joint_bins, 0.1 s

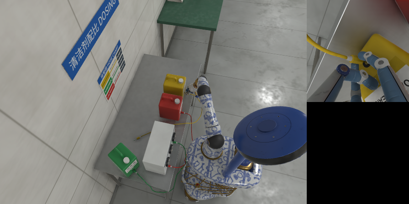R joints 61 59 -18 78 -125 -50 70, 344 -525 859, 43 1 -90, 90 3 43, 22, tips 0 28 102, 13 1 149, -15 1 150. Torso joints 584. Base. Camera 198 619 2559, 21 -49 -85, -96 -29 -8

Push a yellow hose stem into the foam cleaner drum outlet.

128 128 128 127 128 128 129 12 128 128 128 128 128 128 128 128 128 128 128 128 128
